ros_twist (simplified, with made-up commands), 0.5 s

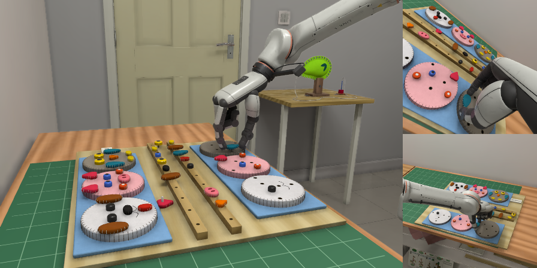R 553 -319 57, 4 0 -100, 100 -1 4, 18, tips 21 40 177, 21 95 178, 9 63 92, -14 60 81, -31 58 74. Base. Camera 909 497 321, -30 -92 -26, -95 31 1

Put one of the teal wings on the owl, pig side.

twist: {linear: {x: 0.000, y: -0.001, z: -0.003}, angular: {x: 0.00, y: 0.00, z: 0.00}}
gripper: {position: 0.020}
thumb: {thumb_x: 0.000, thumb_y: -0.014, thumb_z: 0.002}
index: {index_x: -0.002, index_y: 0.014, index_z: 0.002}
middle: {middle_x: 0.000, middle_y: 0.000, middle_z: 0.000}
ring: {ring_x: 0.000, ring_y: 0.000, ring_z: 0.000}
little: {little_x: 0.000, little_y: 0.000, little_z: 0.000}
cmd_vel: {linear: {x: 0.000, y: 0.000}, angular: {z: 0.000}}
